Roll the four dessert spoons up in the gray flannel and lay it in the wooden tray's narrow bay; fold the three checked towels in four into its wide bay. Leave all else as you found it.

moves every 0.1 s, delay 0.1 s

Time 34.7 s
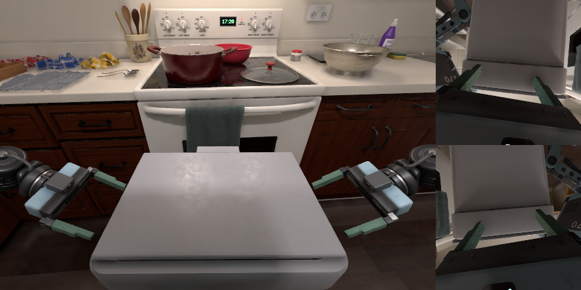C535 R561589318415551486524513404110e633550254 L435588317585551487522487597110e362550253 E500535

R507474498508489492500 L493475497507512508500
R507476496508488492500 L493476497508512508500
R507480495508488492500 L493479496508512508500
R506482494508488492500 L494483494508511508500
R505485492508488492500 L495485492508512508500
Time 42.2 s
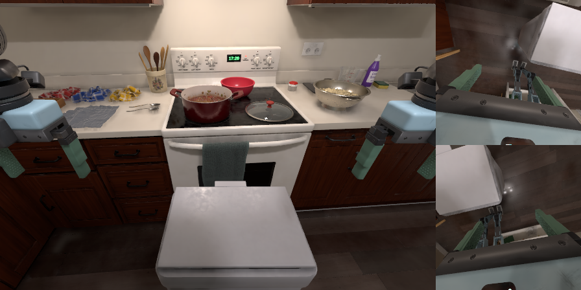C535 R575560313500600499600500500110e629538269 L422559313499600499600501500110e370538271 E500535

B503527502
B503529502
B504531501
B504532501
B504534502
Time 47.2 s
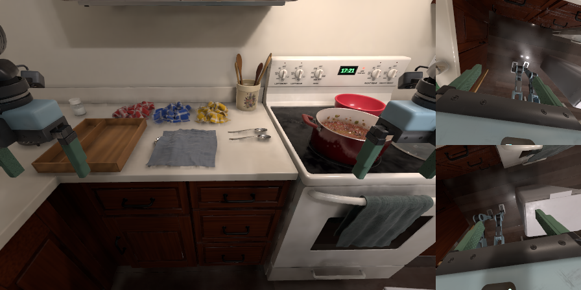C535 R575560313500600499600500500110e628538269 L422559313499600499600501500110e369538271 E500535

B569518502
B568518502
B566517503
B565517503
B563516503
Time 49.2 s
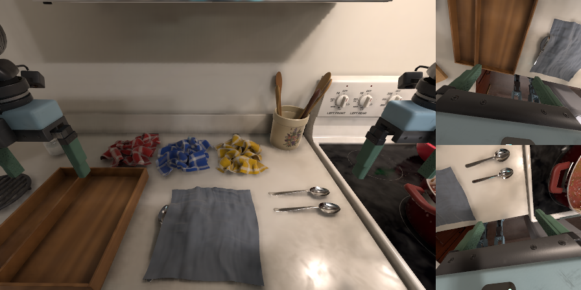C535 R575559313500600499600500500110e628538269 L422559313499600499600501500110e368538271 E500535

E500502
E500517
E500543
E500569
E500579
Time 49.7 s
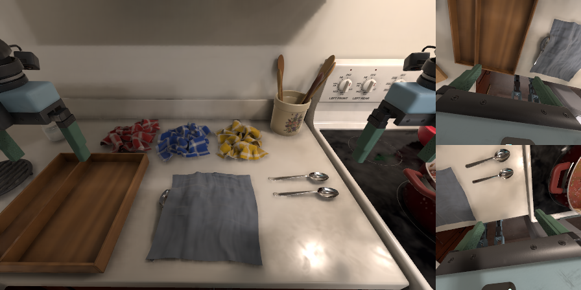C541 R575557314500600499600500500110e628536270 L422557314499600499600501500110e369536272 E500541

E500567
hold
hold
hold
hold
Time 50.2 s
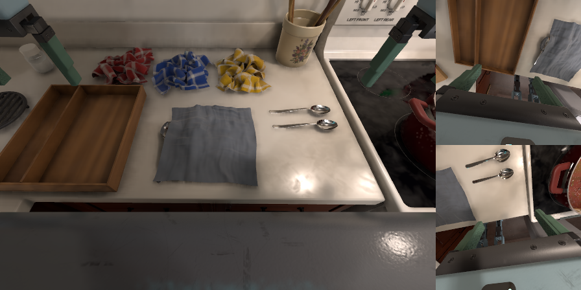C557 R575553318500600499600500500110e628531274 L422552318499600499600501501110e369531275 E500557

hold
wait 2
R499502502500503500497
R498506503500507500500e500496499
R497509505500512500491e500495499
R496510507500515500487e500494499
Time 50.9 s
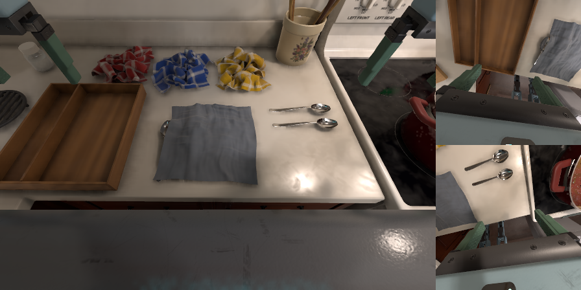C557 R574555319500600499599500490100e628530273 L422552318499600499600501501110e369531275 E500557

R495512508500515500500e499494500
R495512507501515500494e499492499
R496512507500516500500
R496512507500516500493
R496513508500515500500
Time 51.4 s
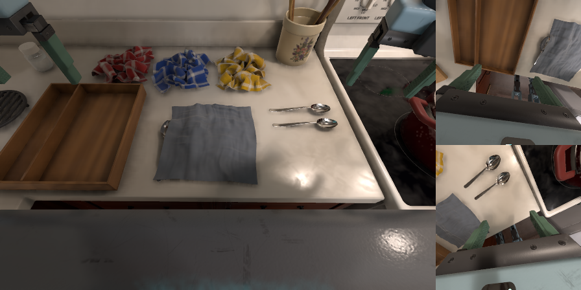C557 R572561323500600499593500463082e627528274 L422553318499600499600501501110e369531276 E500557

R496512507500515500494
R495512507501516500500
R495512507501516500493
R496512507500515500500
R496512508500515500494
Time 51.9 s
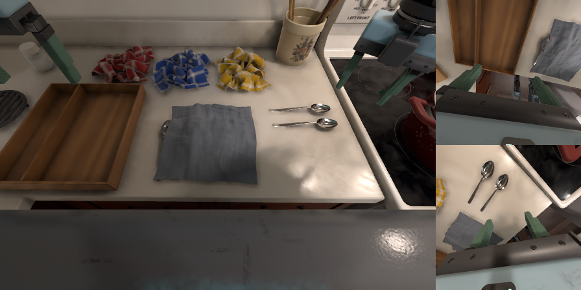C557 R569569327500600500576500435068e625530277 L422552318499600499600501501110e369531276 E500557

R495512508500515500500
R495512507500515500493
R496512507500516500500
R496512507500516500494e497501504
R496512508501515500500e496501505
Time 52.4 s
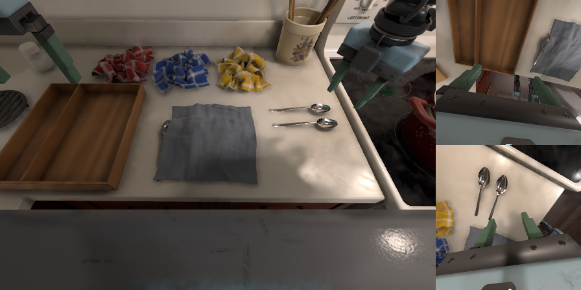C557 R567575331500600499553500415049e623532280 L422552318499600499600501501110e369531275 E500557

R496513508501515500495e496503505
R496515508500516500500e496505505
R496519508500516500497e495506506
R496525510500515500500e495508506
R497528511500515500496
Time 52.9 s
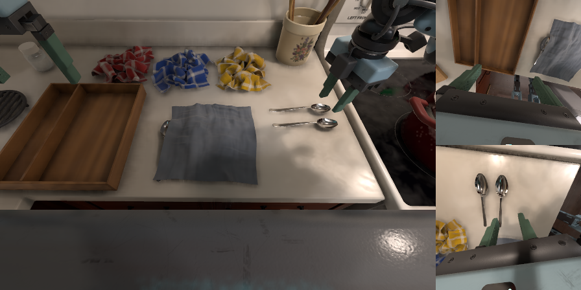C557 R565584336500600500529500404041e621534283 L422552318499600499600501501110e369531276 E500557

R498530511500516500500
R498530510500515500500
R498523508501512500500
R498517506501509500500
R499509503
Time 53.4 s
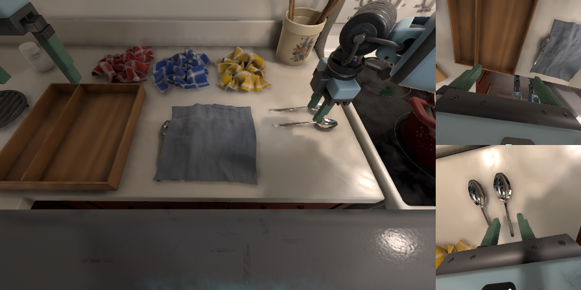C557 R563600341500600500501500400037e618541286 L422553318499600499600501501110e369531276 E500557

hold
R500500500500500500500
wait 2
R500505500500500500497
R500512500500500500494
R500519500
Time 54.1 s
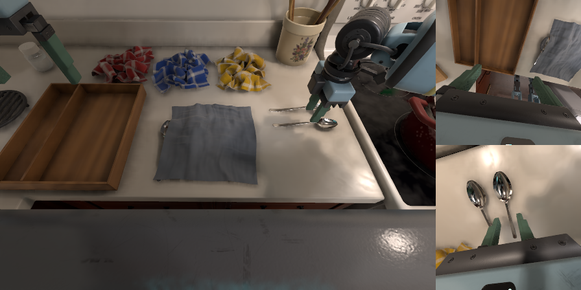C557 R563602341500600500500500400031e618543287 L422553318499600499600501501110e369531276 E500557

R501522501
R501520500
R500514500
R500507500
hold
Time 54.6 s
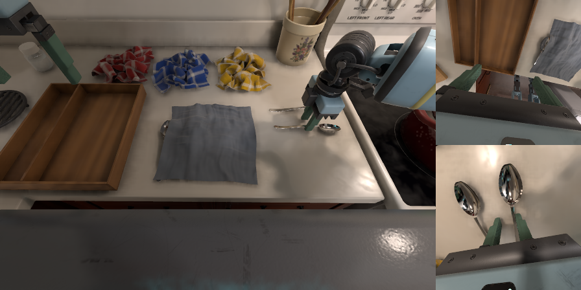C557 R563611341500600500500500400031e617546287 L422553318499600499600501501110e369531275 E500557

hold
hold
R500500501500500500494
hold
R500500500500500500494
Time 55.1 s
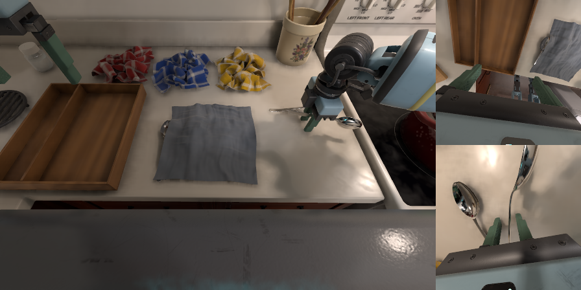C557 R564612342500600500500500400027e617547287 L422553318499600499600501501110e369531276 E500557

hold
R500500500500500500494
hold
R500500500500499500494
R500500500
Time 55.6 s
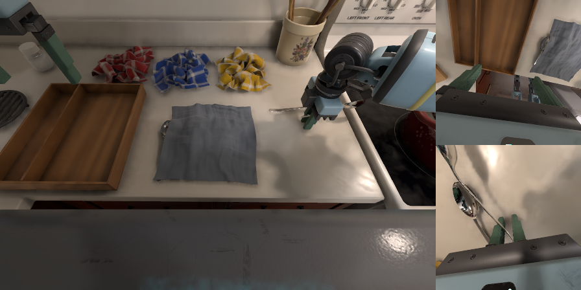C557 R564612342500600500500500400011e617547287 L422553318499600499600501501110e369531276 E500557

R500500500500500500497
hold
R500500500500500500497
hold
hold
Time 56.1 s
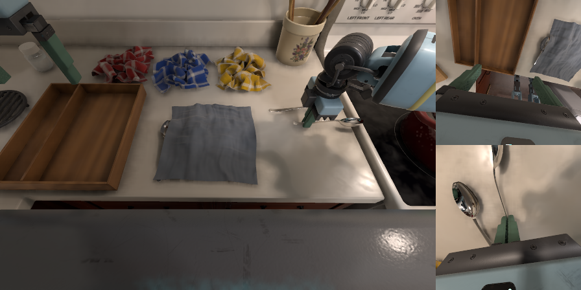C557 R564612342500600500500500400002e617547287 L422553318499600499600501501110e369531276 E500557

R497491500
R494482499
R489475499500498501504
R487474498501496501500e498487503
R485482496503492503500e500490500
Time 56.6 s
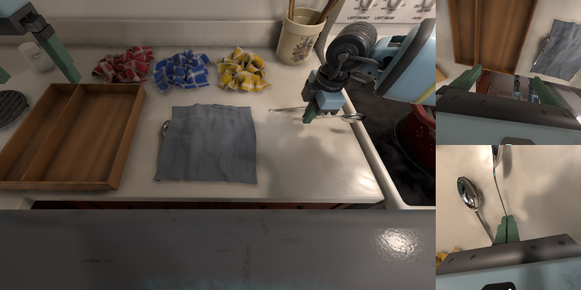C557 R560603341499600501502501400001e616542288 L422552318499600499600501501110e369531276 E500557

R484493493504487504500
R483497492504486505500
R483500491504486506500
R483499492505485506500
R484499492505485505500
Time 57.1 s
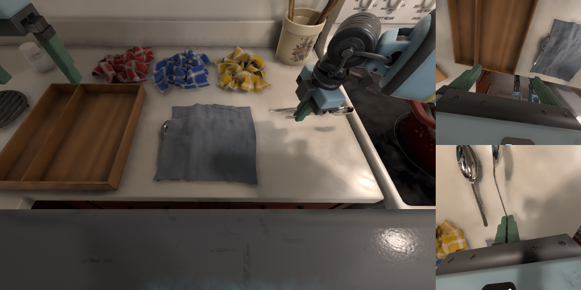C557 R551600337489599507526510404002e618543286 L422553318499600499600501501110e369531276 E500557

R483499492504486505500
R483499492504486506500
R483498491504485506500
R484498491504485505500
R483499491504486505500
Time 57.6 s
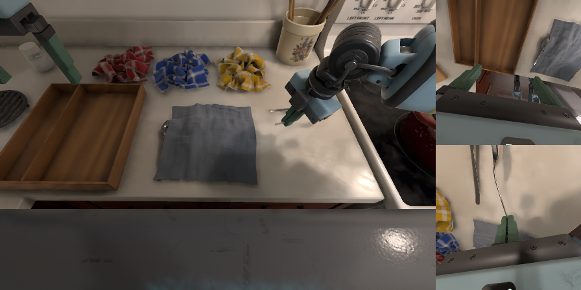C557 R541599333476597511550522416002e619545285 L422553318499600499600501501110e369531276 E500557

R483499491505486506500
R483498491505485506500
R483498491504485505500e501501500
R483498491504486505500e500500501
R483498491505486505500
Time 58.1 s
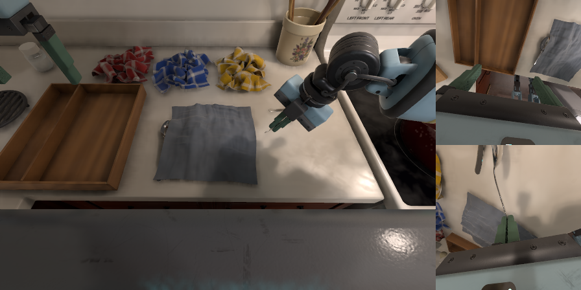C557 R532598328464593510568534436001e619546285 L422553318499600499600501501110e369531276 E500557

R483498491505485505500
R484498491504485506500
R484498491504486506500
R484499490505486505500
R483498490505485505500
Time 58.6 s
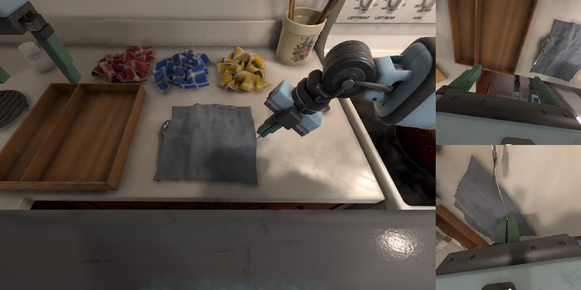C557 R523597322452587506579547460002e618549285 L422552318499600499600501501110e369531275 E500557

R483498490504486506500
R483498490504486506500
R484499490505485505500
R483503491505486505500
R481510491504487505500e491508506
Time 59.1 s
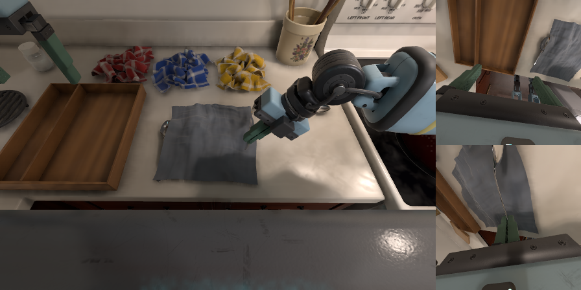C557 R513596317442582499581557488001e616553287 L422552318499600499600501501110e369531275 E500557

R478519492504487505500
R477527493504488504500
R480526494503491503500
R486518496502494503500
R493510498501497502500
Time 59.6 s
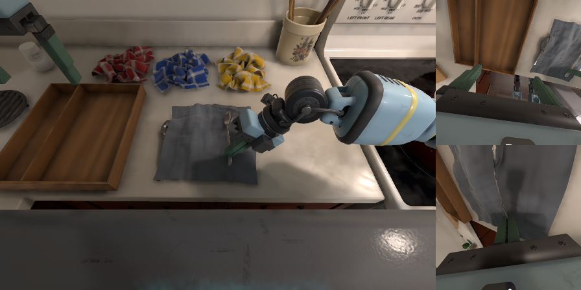C557 R502608313437577491577563509001e609562291 L422553318499600499600501501110e369531275 E500557

R498503499
hold
hold
R500500500500500499512
hold
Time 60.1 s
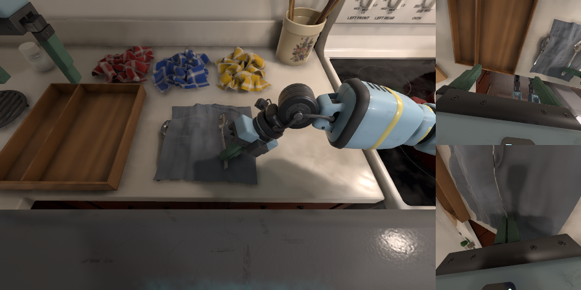C557 R501609312436577491576564510001e608562291 L422552318499600499600501501110e369531276 E500557

hold
hold
hold
hold
R507494501
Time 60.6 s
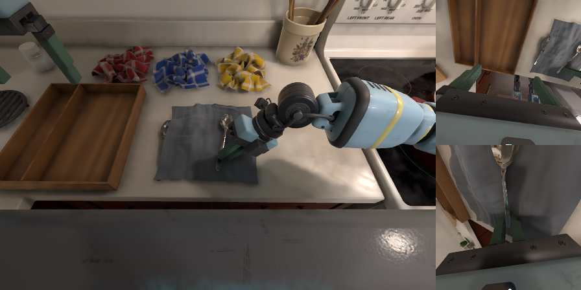C557 R501609313437577491576564510013e608562291 L422553318499600499600501501110e369531276 E500557

R513487502500500500503
R516485505498504498500
R516487507496509496507
R515491509496512495500
R513495510495513494510
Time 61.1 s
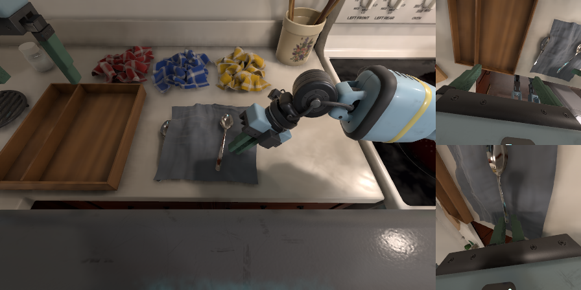C557 R509603316440580494580560498013e613557289 L422552318499600499600501501110e369531276 E500557

R513496511495514493500
R513496511495514493509
R513496510495514493500e501486502
R514496509494514493503
R513495510494514493500
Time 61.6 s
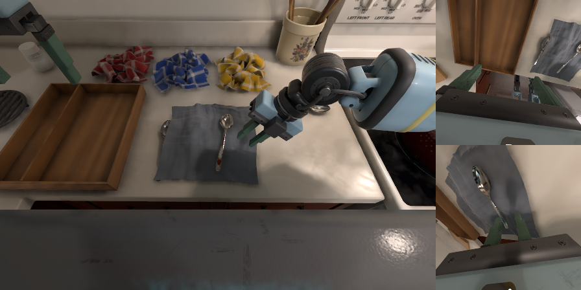C557 R516600321450587501583548470031e614551289 L422552318499600499600501501110e369531275 E500557

R513496510495514493504
R513496510495514493500
R514496509495514494503
R513495509495514494500
R514495509495514493504
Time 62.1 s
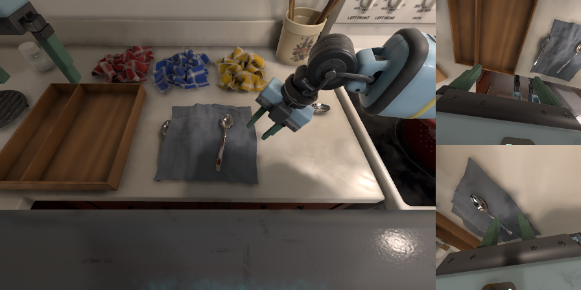C557 R523598326461592503577535447038e614547290 L422552318499600499600501501110e369531275 E500557

R513496509495514493500
R513496509495514493504
R514496509494514493500
R514495510495514493500
R514497510495514493500
